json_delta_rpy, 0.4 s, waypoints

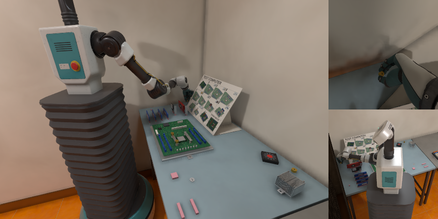R 517 -524 43, 3 -2 -100, 90 -44 3, 9, tips 15 34 124, 24 59 125, 7 58 125, -10 42 56, -22 41 52. Base. Camera -730 -558 510, 90 17 -41, 16 -98 -6

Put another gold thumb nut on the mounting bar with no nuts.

{"arm": {"position": {"x": -25.1, "y": 18.5, "z": 68.2}, "rotation": {"roll": -0.1, "pitch": -0.1, "yaw": 1.0}, "grip": 0.00, "thumb": {"thumb_x": 1.0, "thumb_y": 15.1, "thumb_z": -5.0}, "index": {"index_x": -1.0, "index_y": -6.5, "index_z": -1.5}, "middle": {"middle_x": -1.0, "middle_y": -6.5, "middle_z": -2.5}, "ring": {"ring_x": -0.2, "ring_y": 1.1, "ring_z": -0.2}, "little": {"little_x": 0.1, "little_y": 0.8, "little_z": -0.6}}}
